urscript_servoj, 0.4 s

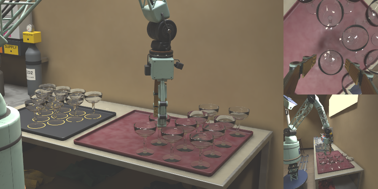R joints 36 41 118 1 22 24, 575 -388 892, 0 1 -100, -86 -51 0, 106. Torso joints 160. Base. Camera -1003 -1030 1459, 88 40 -27, 42 -91 1
servoj([0.6202, 0.7093, 2.0586, 0.0107, 0.3782, 0.4104])
rq_move(101)
set_torso([0.160])
set_base([0.000, 0.000, 0.0000])

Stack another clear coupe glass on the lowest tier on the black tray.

servoj([0.6198, 0.7100, 2.0603, 0.0107, 0.3739, 0.4110])
rq_move(147)
set_base([0.000, 0.000, -0.0002])
